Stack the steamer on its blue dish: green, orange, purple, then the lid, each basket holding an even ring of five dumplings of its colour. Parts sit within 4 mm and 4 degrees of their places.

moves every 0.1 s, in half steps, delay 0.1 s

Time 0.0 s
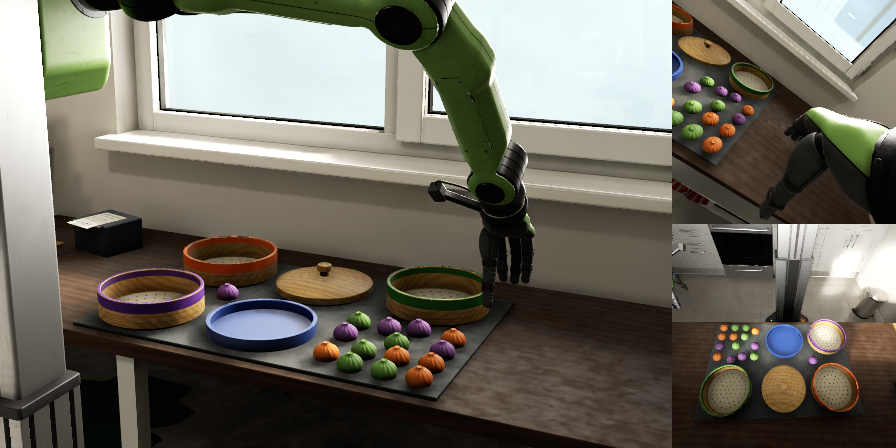C516 R559618570500600500541500591096t515488623i521606624m504606625r487607622e520513513

hold
B500500504
B500500515
B500500531
R500498504 B500500547
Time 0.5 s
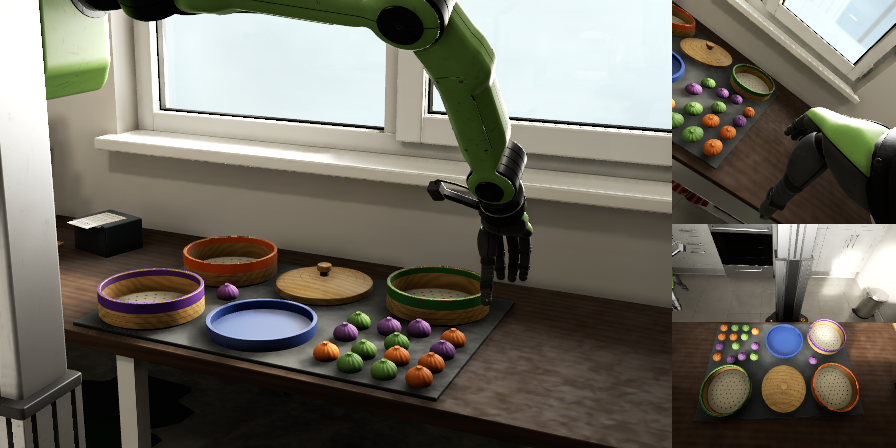C516 R558618576500600500537500593096t515488623i521606624m504606625r487607622e521513518

R499498506 B500500559
B500500569
R496500503 B500500574
B500500576
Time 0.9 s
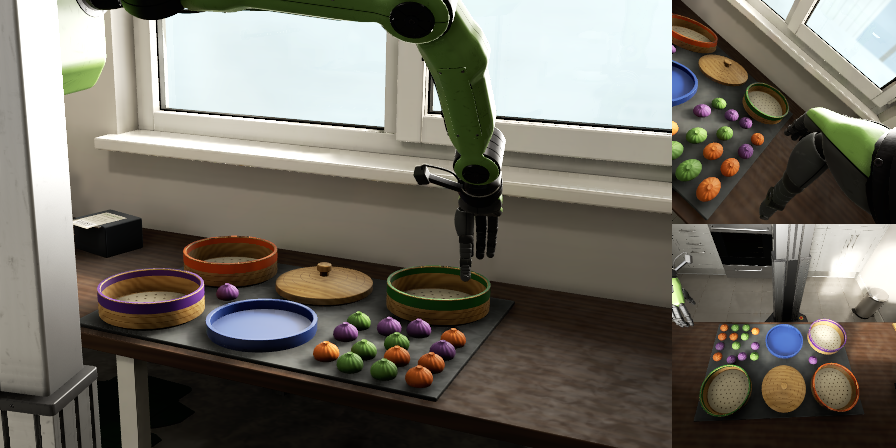C516 R550617607500600500519500598096t515488623i521606624m504606625r487607622e524513543

B500500574
B500500568
B500500559
B500500548
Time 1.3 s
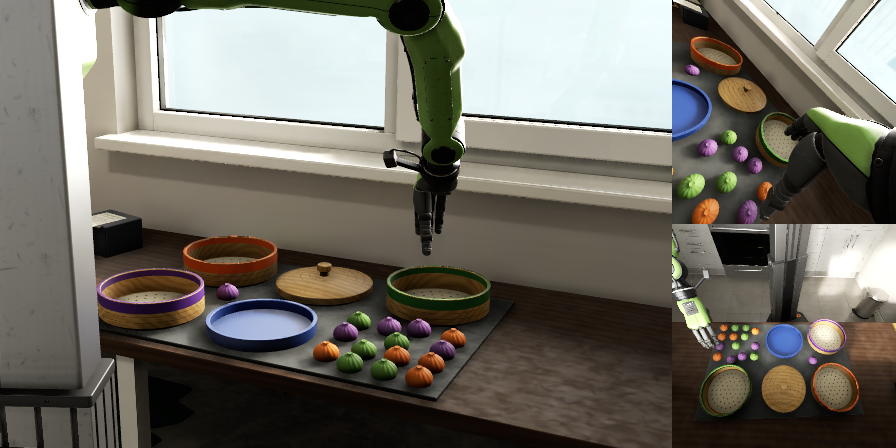C516 R535617636500600500499500600096t515488623i521606624m504606625r487607622e522513568

R501498498 B500500534
R502500496 B500500518
hold
R502500496
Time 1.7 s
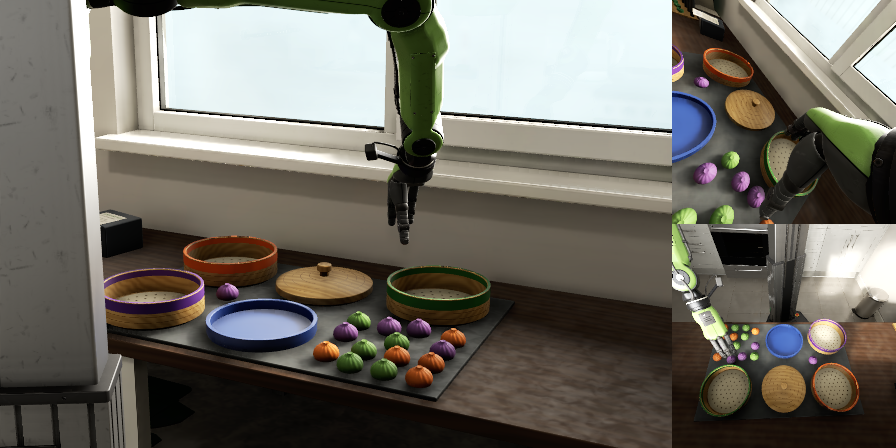C516 R528617645500600500493500600096t515488623i521606624m504606625r487607622e521513576

hold
hold
hold
Rt500501500i500499500m500499500r500499500
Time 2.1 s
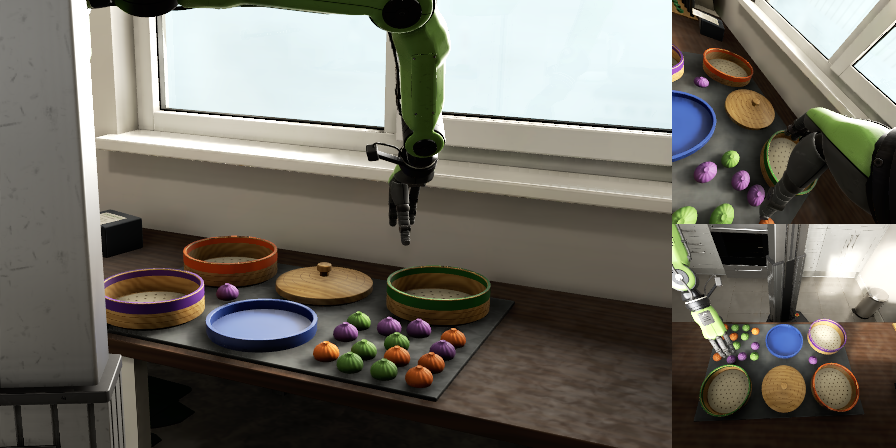C516 R529617644500600500493500600096t515488623i521606624m504606625r487607622e521513576

R501502498504504500500t500509501i500491501m500491500r500491500
R504508497509510500500t500511501i500487501m500488500r500488500
R506516497514518498500t500515501i500486501m500488500r500488500
R508522497517524498500t500513500i500488500m500488500r500488500
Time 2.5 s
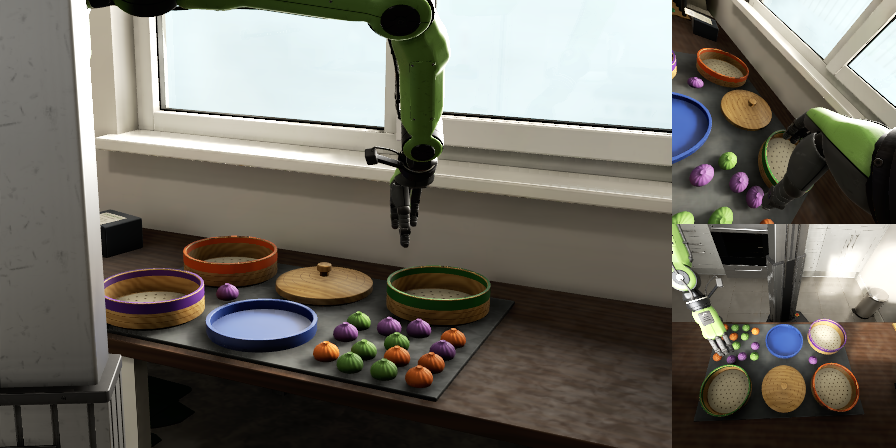C516 R530619644500600506500494600079t515500624i521592626m504595625r488595622e521518571

R509528500519528499500t500512500i500489500m500488500r500488500
R509532505519530499500t500513500i500489500m500488500r500488500
R511536510517532498500t500512500i500488500m500488500r500488500
R510542515516534499500t500510500i500488500m500488500r500488500
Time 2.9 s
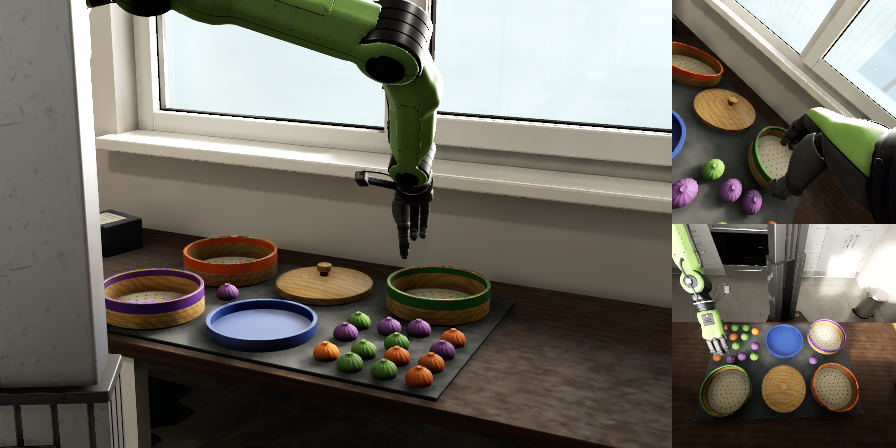C516 R532625645504598518520482596049t515515624i521578626m504580625r488580622e516534560

R509546521513534500500t500509500i500488500m500488500r500488500
R511550526511536501500t500509500i500494500m500495500r500495500
R513552532508536502500t500503500i500496500m500495500r500495500
R512552533505534503500t500503500m500497500
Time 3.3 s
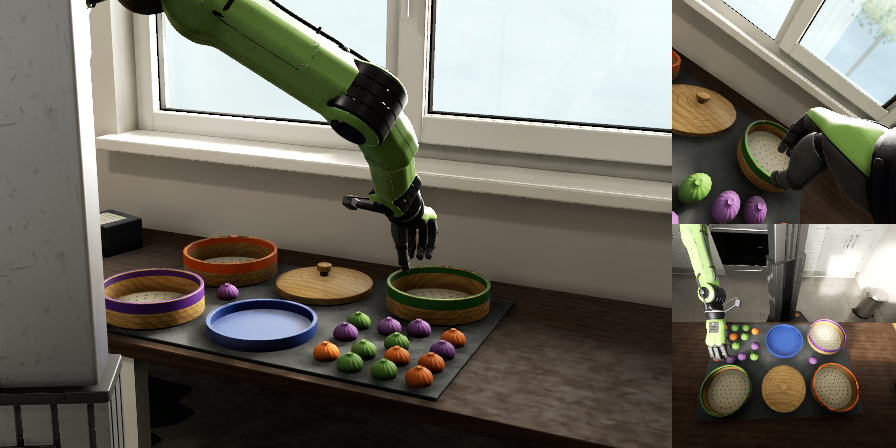C516 R535635650508597524544474586029t515525625i521567626m504570625r488570622e506554558

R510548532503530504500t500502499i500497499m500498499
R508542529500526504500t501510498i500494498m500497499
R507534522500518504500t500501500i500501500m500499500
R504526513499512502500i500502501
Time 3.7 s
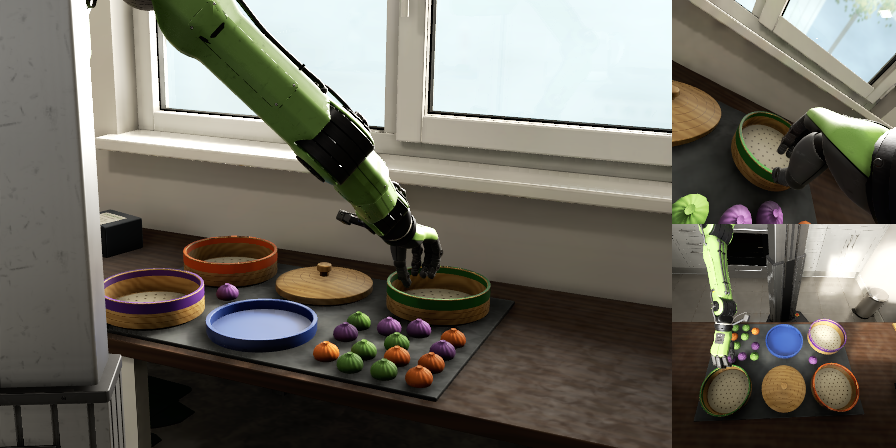C516 R536645656510597524560475576019t516531623i521563624m504566625r488567622e497566566

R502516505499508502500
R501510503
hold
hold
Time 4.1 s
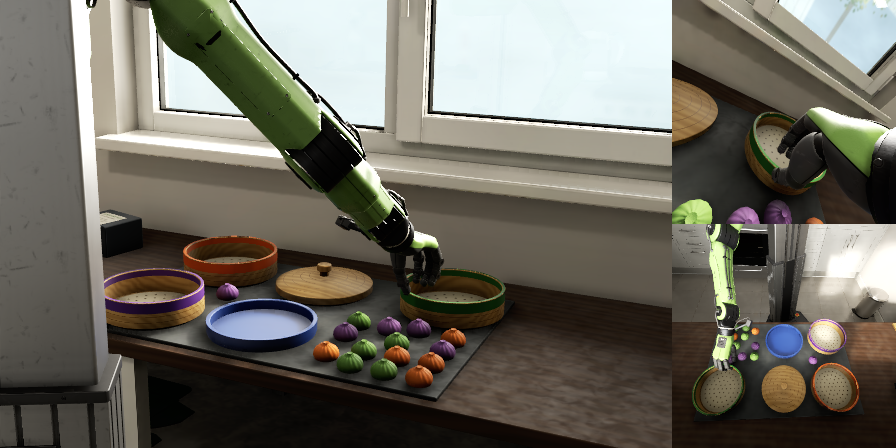C516 R536647657510597523563476574024t515527624i521566626m504566625r488567622e495568568

hold
R500484500
R501470498500502500500
R501464494501508503500
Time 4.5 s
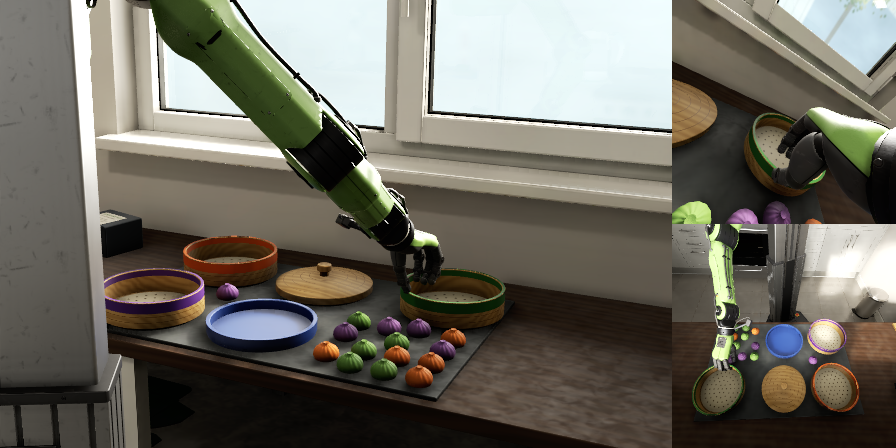C516 R536645657510597523563476574024t515527624i521566626m504566625r488567622e495568568

R503474490502514505500
R509498491501518507500
R513524498501520507500
R512534502501516507500
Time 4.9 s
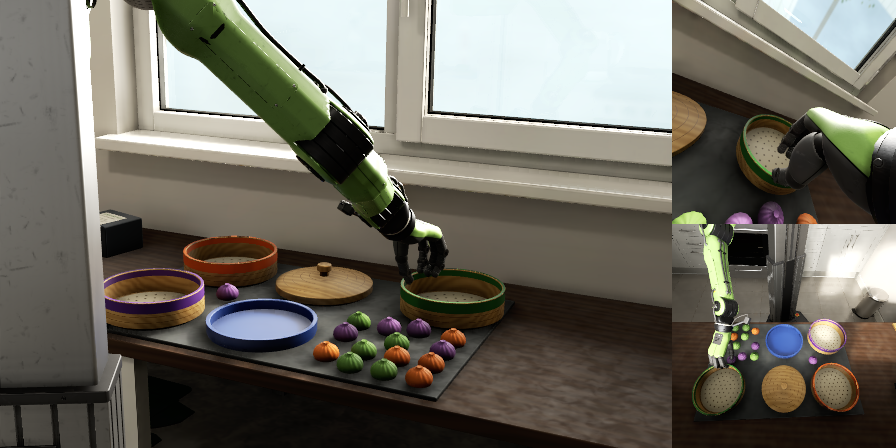C516 R538643655508597522572479566024t515527624i521566626m504566625r488567622e497566567

R510528503502512505500
R504516500
R503506499
R501502498500502500500
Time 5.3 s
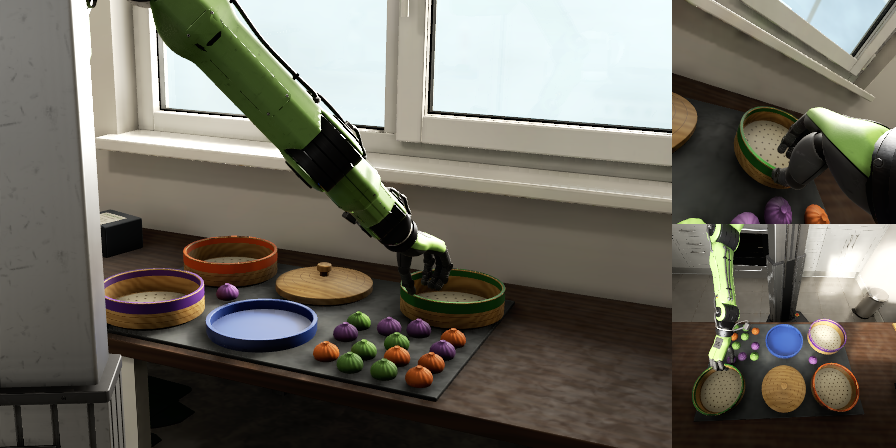C516 R539647655506597523576481562024t515527624i521566626m504566625r488567622e495568569

hold
hold
hold
R500512500500498500500
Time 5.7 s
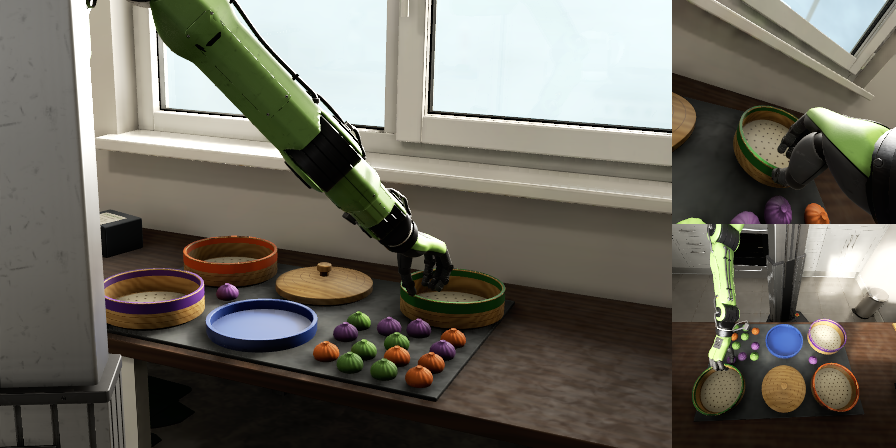C516 R539648655506597522577481561024t515527624i521566626m504566625r488567622e495568570

R501526498
R501540498499500502500
R500546500499500502500
R500542500
